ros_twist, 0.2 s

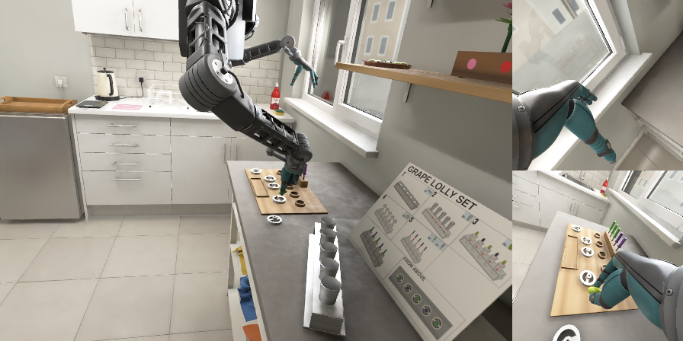R 307 -192 88, -15 2 -99, 12 99 0, 4, tips 16 33 124, 16 61 125, 7 44 68, -10 41 60. L 323 499 383, 0 0 -100, -100 0 0, 96, tips 15 12 123, 21 -106 124, 4 -106 125, -13 -107 122. Base. Camera 334 -1195 553, -12 92 -37, 98 16 8

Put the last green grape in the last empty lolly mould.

right_twist: {linear: {x: 0.096, y: -0.116, z: 0.029}, angular: {x: -0.11, y: -0.50, z: -0.52}}
right_gripper: {position: 0.000}
right_thumb: {thumb_x: 0.000, thumb_y: 0.000, thumb_z: 0.000}
right_index: {index_x: 0.000, index_y: 0.000, index_z: 0.000}
right_middle: {middle_x: 0.000, middle_y: 0.000, middle_z: 0.000}
right_ring: {ring_x: 0.000, ring_y: 0.000, ring_z: 0.000}
left_twist: {linear: {x: 0.000, y: 0.000, z: 0.000}, angular: {x: 0.00, y: 0.00, z: 0.00}}
left_gripper: {position: 0.096}
left_thumb: {thumb_x: 0.000, thumb_y: 0.000, thumb_z: 0.000}
left_index: {index_x: 0.000, index_y: 0.000, index_z: 0.000}
left_middle: {middle_x: 0.000, middle_y: 0.000, middle_z: 0.000}
left_ring: {ring_x: 0.000, ring_y: 0.000, ring_z: 0.000}
cmd_vel: {linear: {x: 0.000, y: 0.000}, angular: {z: 0.00}}
